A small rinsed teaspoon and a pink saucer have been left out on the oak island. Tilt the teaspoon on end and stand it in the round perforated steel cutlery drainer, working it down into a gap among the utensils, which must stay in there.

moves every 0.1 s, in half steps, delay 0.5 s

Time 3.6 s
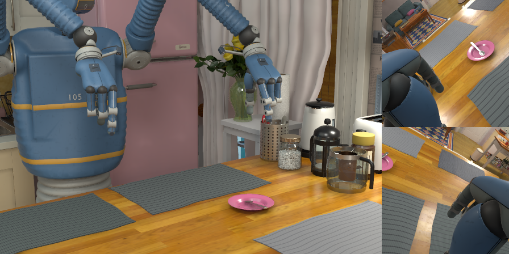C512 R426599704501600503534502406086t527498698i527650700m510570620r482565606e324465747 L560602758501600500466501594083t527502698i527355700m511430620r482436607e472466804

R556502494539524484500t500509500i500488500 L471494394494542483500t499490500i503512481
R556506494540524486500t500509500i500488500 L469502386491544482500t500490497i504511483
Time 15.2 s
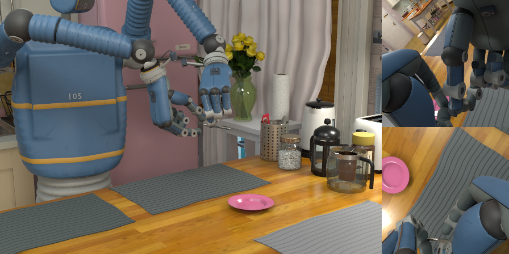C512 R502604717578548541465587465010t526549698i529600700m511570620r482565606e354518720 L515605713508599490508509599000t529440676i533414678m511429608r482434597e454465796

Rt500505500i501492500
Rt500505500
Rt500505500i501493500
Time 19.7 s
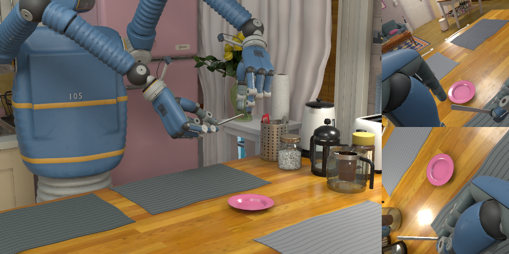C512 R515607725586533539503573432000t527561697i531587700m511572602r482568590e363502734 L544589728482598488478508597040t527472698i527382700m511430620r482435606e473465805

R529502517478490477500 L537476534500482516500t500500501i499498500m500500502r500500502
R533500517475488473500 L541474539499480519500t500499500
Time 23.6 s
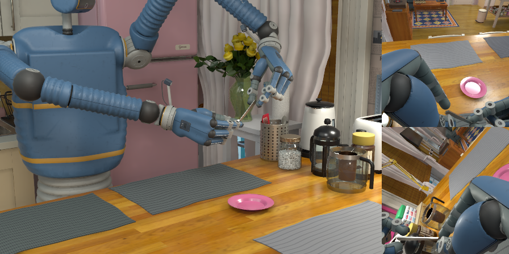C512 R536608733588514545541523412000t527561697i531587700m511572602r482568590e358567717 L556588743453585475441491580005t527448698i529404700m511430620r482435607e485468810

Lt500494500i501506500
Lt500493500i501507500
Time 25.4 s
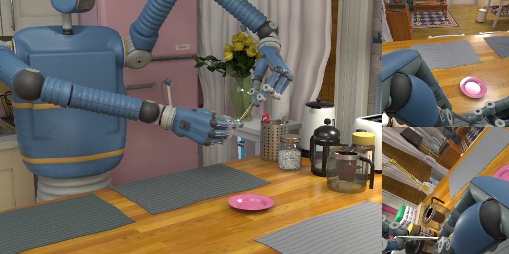C512 R536608733588514545541523412000t527560698i530587700m511572602r482568590e358567717 L556588742453585475441491580000t526438698i530414701m511431607r482434595e485468810

Rm500499512r500496511
Rm500501507r500499509
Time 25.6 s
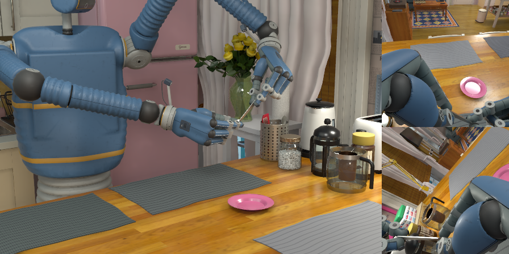C512 R536608733588514545541523412000t527559698i530589700m511572602r482568590e358567717 L556588742453585475441491580000t526438698i530414701m511431604r482434593e485468810

Rm500500504r500500506
Rm500500504
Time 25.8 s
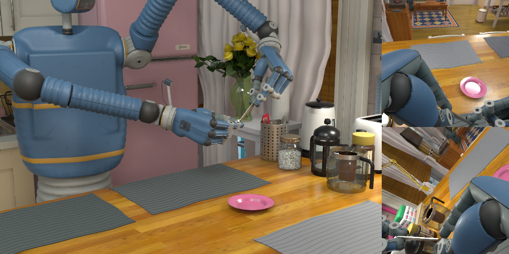C512 R535608733588514545541523412000t527556698i530591700m511572602r482568590e358567717 L556588742453585475441491580000t526438698i530414701m511429602r482432591e485468810

Rm500500504r500500502
hold
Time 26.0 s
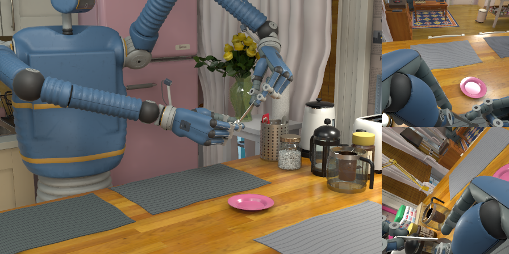C512 R535608733588514545541523412013t527547698i529602700m511570607r482565598e358567717 L556588742453585475441491580000t526438698i530414701m511429602r482432591e485468810

Rm500500503
Rm500500503
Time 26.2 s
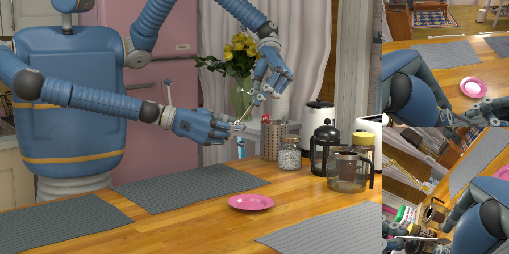C512 R535608733588514545541523412017t527545698i528606700m511570613r482564603e358567717 L556588742453585475441491580000t526438698i530414701m511429602r482432591e485468810

hold
R489496499
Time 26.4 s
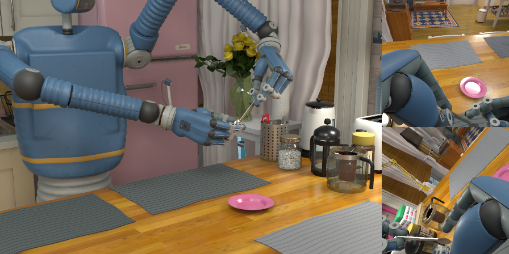C512 R535608733588514545541523412018t527544698i528606700m511570615r482564605e358567717 L556588742453585475441491580000t526438698i530414701m511429602r482432591e485468810

R478496495 L497494503500500498500
R459496485 L500488510501502496500
R441498478 L503482520502506491500
R425498471 L512468540502512483500
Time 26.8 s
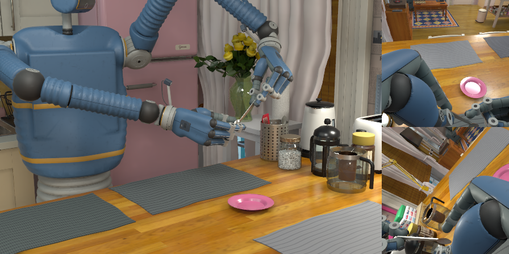C512 R535608733588514545541523412018t527544698i528606700m511570619r482565606e358567717 L556588742453585475441491580000t526438698i530414701m511429602r482432591e485468810

R418500467 L521458559504518474500e502488524
R418500469 L530450577504524466500
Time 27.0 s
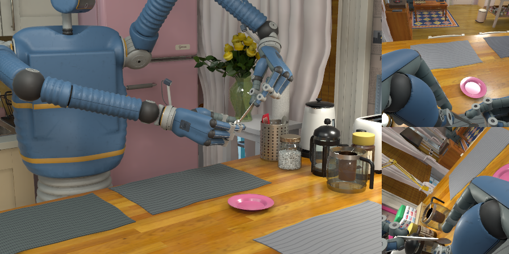C512 R535608733588514545541523412018t527544698i528606700m511570619r482565606e358567717 L556588743453585475441491580000t526438698i530414701m511429602r482432591e485468810

R425500471 L534446588505526464500
R441500478 L536450594507528461500
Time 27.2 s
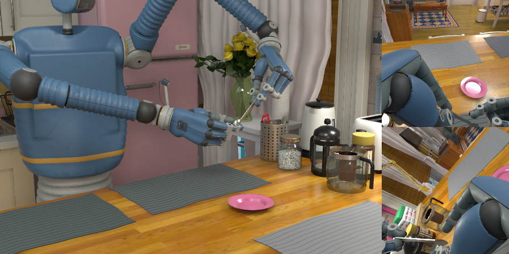C512 R532608732589514544540523412018t527544698i528606700m511570619r482565606e356567715 L557587743454585475441492580000t526438698i530414701m511429602r482432591e485468810

R459500483 L536454596507528461500
R475498492 L536460596507528461500
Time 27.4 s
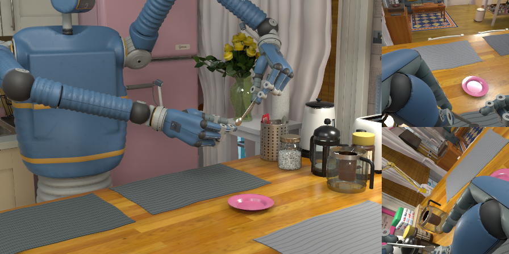C512 R526608729589514544540523411018t527544698i528606700m511570619r482565606e351567713 L558585746458588478444494582000t526438698i530414701m511429602r482432591e484467811

L537466600507528461500
L536472602507528461500e509482551
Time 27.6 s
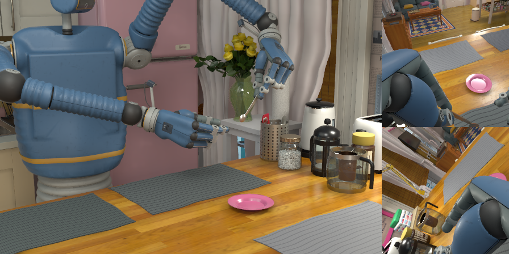C512 R519608726589514544540523411018t527544698i528606700m511570619r482565606e344567710 L561581753465592481449498586000t526438698i530414701m511429602r482432591e483464815

L536476602507528461500e509490535
L536482604507528463500e506502499
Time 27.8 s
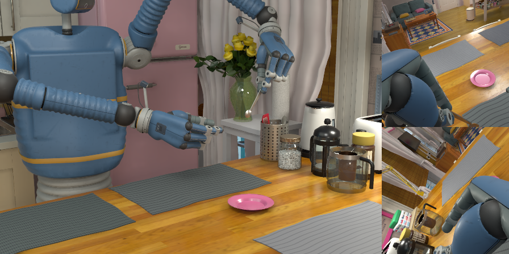C512 R514608724589514544540523411018t527544698i528606700m511570619r482565606e339567707 L565577761475596485456503590000t526438698i530414701m511429602r482432591e481461819

L536486602507528463500e506512476
L532494597509526463500e512518464
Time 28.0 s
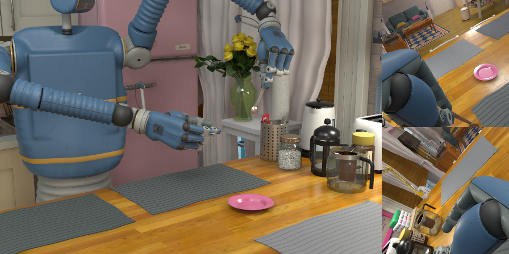C512 R513609723589514544541523412018t527544698i528606700m511570619r482565606e336567707 L569575769485598488464506593000t526438698i530414701m511429602r482432591e480459823

R498498499 L531500589508524465500e517516477
L524500572508518473500
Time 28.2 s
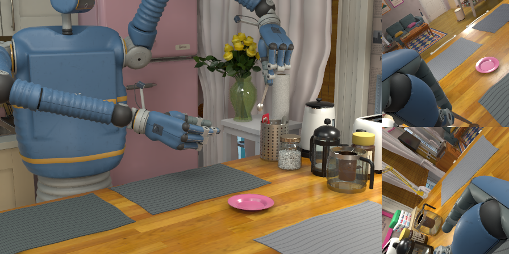C512 R512609723588514545541523412018t527544698i528606700m511570619r482565606e336567706 L573573778496599490472508596000t526438698i530414701m511429602r482432591e479456828

L517502553506512482500
hold
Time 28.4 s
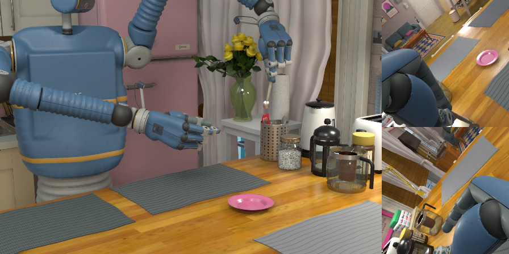C512 R512608724588514545541523412018t527544698i528606700m511570619r482565606e336567706 L577571786506599492481510598000t526438698i530414701m511429602r482432591e479455831

L501498512503504497500
hold
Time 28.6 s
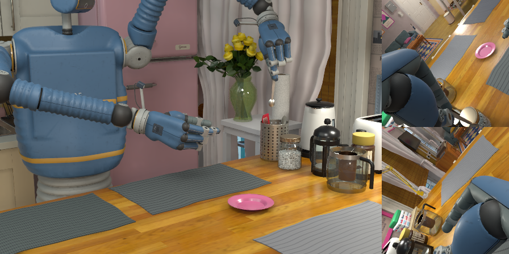C512 R512609723588514545541523412018t527544698i528606700m511570619r482565606e336567706 L581571794517598492490510599000t526438698i530414701m511429602r482432591e478455830

hold
hold
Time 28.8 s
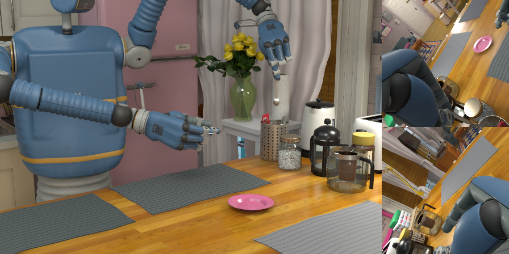C512 R512609723588514545541523412018t527544698i528606700m511570619r482565606e336567706 L583571800524597492496509600000t526438698i530414701m511429602r482432591e479455830

hold
L488504501
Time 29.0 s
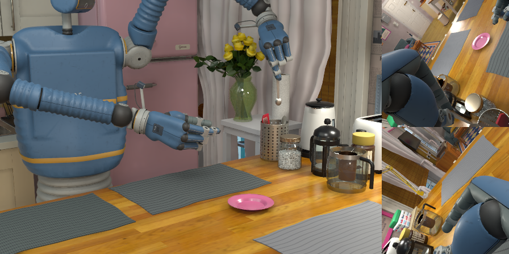C512 R513609723588514545541523412018t527544698i528606700m511570619r482565606e336567706 L584572803527596493498508600000t526438698i530414701m511429602r482432591e479455831

R497496503 L479518499e513518470
L479552499499502502500e533532459
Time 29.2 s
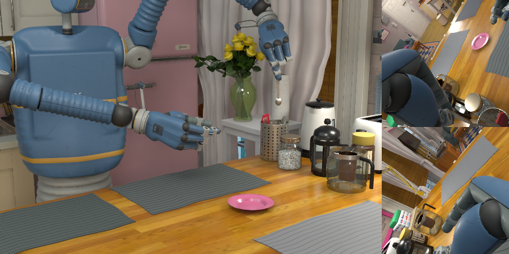C512 R513609723588514545541523412018t527544698i528606700m511570619r482565606e336567706 L584572803527596493498508600000t526438698i530414701m511429602r482432591e479455831

L485586500497504503500e559544465
L492614502497506505500e585552485
L497626503497506505500
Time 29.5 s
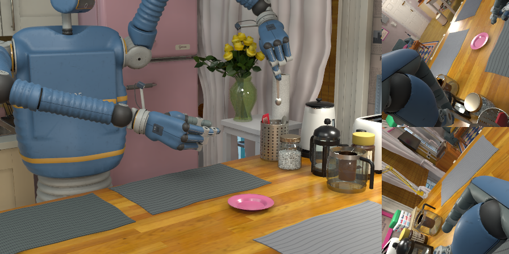C512 R512609723588514545541523412018t527544698i528606700m511570619r482565606e336567706 L584572803526596494498507600000t526438698i530414701m511429602r482432591e479455830

L497626505497506505500
L495622503
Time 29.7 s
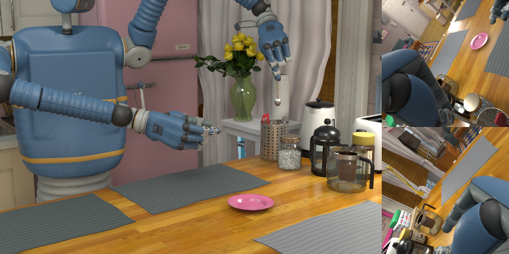C512 R512609723588514545541523412018t527544698i528606700m511570619r482565606e336567706 L583573803526596493498507600000t526438698i530414701m511429602r482432591e479456830

L494618501
L494612501
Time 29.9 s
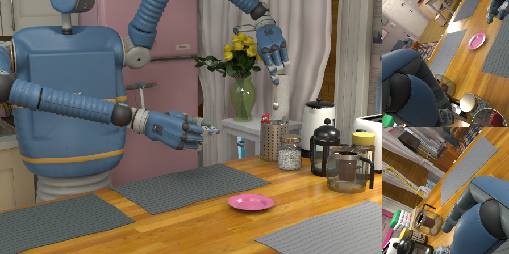C512 R512609723588514544541523412018t527544698i528606700m511570619r482565606e336567706 L582579802526596493499508600000t526438698i530414701m511429602r482432591e482458826

L494594501e569554505
L497574503
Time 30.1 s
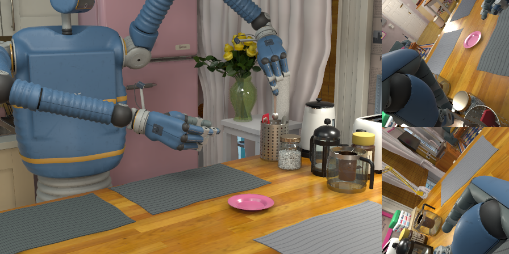C512 R512609723588514544541523412018t527544698i528606700m511570619r482565606e336567706 L582590802524597492501508600000t526438698i530414701m511429602r482432591e489462827

L497552503
L496536501
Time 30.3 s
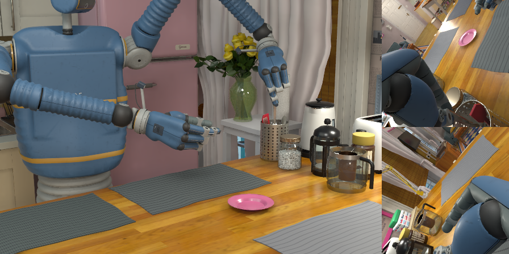C512 R513609724588514544541523412018t527544698i528606700m511570619r482565606e336567706 L582601802522597491502509600000t526438698i530414701m511429602r482432591e495466827

L494522501
L496512501
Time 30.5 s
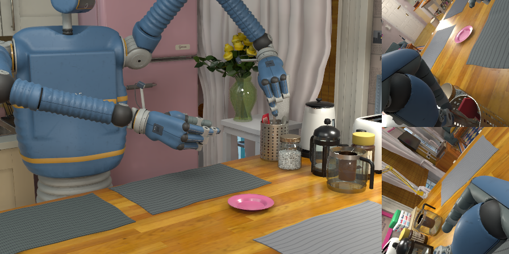C512 R512609723588514544541523412018t527544698i528606700m511570619r482565606e336567706 L582611802522597490503509600000t526438698i530414701m511429602r482432591e501470827

hold
hold
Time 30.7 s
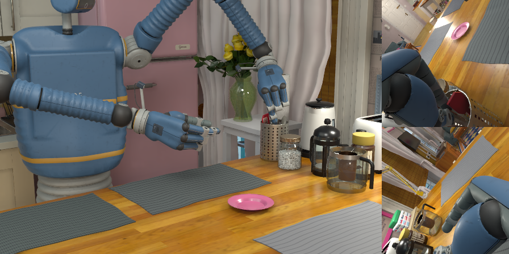C512 R512609723588514544541523412018t527544698i528606700m511570619r482565606e336567706 L582618802522597490503509600000t526438698i530414701m511429602r482432591e506473828

hold
hold
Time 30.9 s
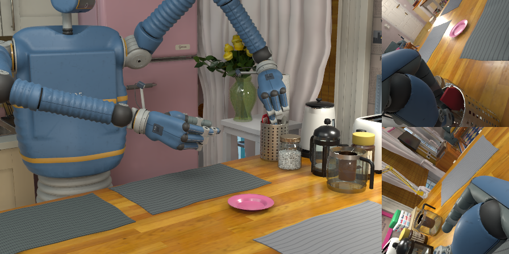C512 R512609723588514544541523412018t527544698i528606700m511570619r482565606e336567706 L582622802522597490502509600000t526438698i530414701m511429602r482432591e508475829

L496496501t501494498i501506498
Lt501500500i500501500
